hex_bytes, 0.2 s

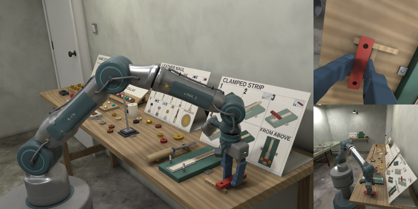R 188 588 979, -5 99 9, -53 -10 84, 25. Camera 1434, -3 30 95, 100 9 0

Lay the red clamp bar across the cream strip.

82585D6D77FA812773D5E
